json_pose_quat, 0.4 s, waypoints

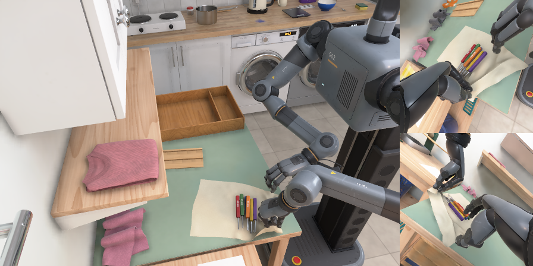R 324 119 886, 35 5 -93, 93 12 36, 58, tips 17 9 123, 27 84 125, 6 85 125, -16 85 121. L 392 253 884, -23 14 -96, -82 50 27, 0, tips 14 -39 124, 24 -49 125, 6 -51 127, -14 -42 56. Base. Camera 681 720 1699, -9 -76 -64, -99 16 -5
{"right": {"position": [0.324, 0.119, 0.886], "rotation": [0.118, 0.648, 0.740, 0.137], "gripper": 0.058, "thumb": [0.017, 0.009, 0.123], "index": [0.027, 0.084, 0.125], "middle": [0.006, 0.085, 0.125], "ring": [-0.016, 0.085, 0.121]}, "left": {"position": [0.392, 0.253, 0.884], "rotation": [0.068, 0.486, -0.863, -0.120], "gripper": 0.000, "thumb": [0.014, -0.039, 0.124], "index": [0.024, -0.049, 0.125], "middle": [0.006, -0.051, 0.127], "ring": [-0.014, -0.042, 0.056]}, "base": [0.000, 0.000, 0.000]}

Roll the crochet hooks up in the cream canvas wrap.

{"right": {"position": [0.315, 0.121, 0.882], "rotation": [0.148, 0.628, 0.742, 0.182], "gripper": 0.059}, "left": {"position": [0.392, 0.254, 0.884], "thumb": [0.019, -0.059, 0.117], "index": [0.023, -0.039, 0.120], "middle": [0.006, -0.040, 0.120], "ring": [-0.013, -0.042, 0.057]}}
